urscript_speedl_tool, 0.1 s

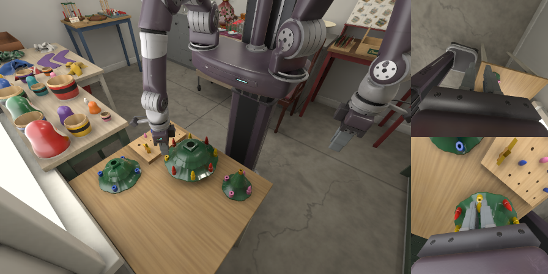R -150 538 474, -1 100 0, -10 0 99, 12. L 381 379 363, -1 100 1, -57 1 -82, 22. Base. Camera 1429, 1 70 71, 100 -1 0

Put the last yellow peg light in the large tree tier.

speedl(in_tool([0.002, 0.003, 0.019, 0.00, 0.00, 0.00]), a=5) # right
rq_move(231) # right
speedl(in_tool([0.000, 0.000, 0.000, 0.00, 0.00, 0.00]), a=5) # left
rq_move(196) # left
set_base([0.000, 0.000, 0.00])
